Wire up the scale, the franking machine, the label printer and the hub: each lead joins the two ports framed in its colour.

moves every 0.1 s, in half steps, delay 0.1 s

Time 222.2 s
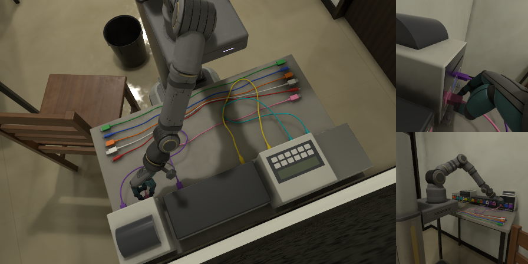C569 R449728282513584447403499475005t508528603i513553606m505538553e490635365

R497490520479480491500t500501500e403462516
R512478530483476493500t500501500e417458528
R532470543490472497500t500498500i500503500
R554468560496464497500
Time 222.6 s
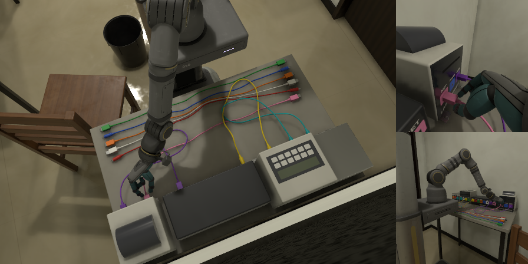C569 R449726286523577440407500464007t509528603i512556606m505538553e477629367

R571470571500460498500t501497500i501500499m500500502
R582478574500458498500t502498501i500499500m500499505
R593486572500458498500t503498501i500499500m500498506
R599494569500458498500t503499501m500498504
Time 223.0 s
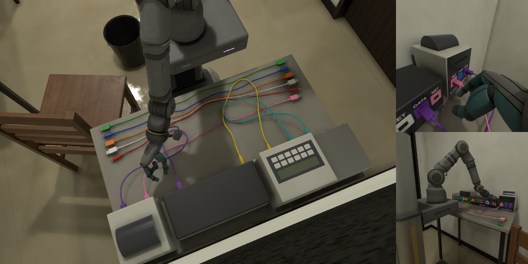C569 R464721300539576448420500440010t510524604i513556606m506537557e471618378

R601496567500458498500m500500502
R604498565500458500500m500500502
R606498562500456500500
R609498554500456498500m500500502
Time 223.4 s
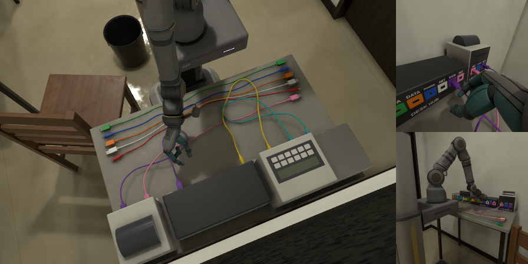C569 R481720310549576458435500424010t512523605i513556605m506536559e471615382

R612496548500456498500m500500502
R613496544500456498500
R615498543500456498500m500500502
R615498541500458498500m500501501
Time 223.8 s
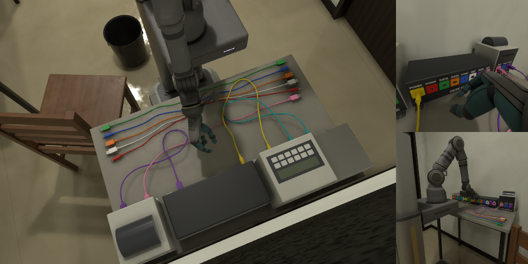C569 R504720321560576474461500408010t512523605i513556605m506536562e475613384

R613498543500460498500
R613500546500460498500
R610504550500462498500
R607508556500462498500
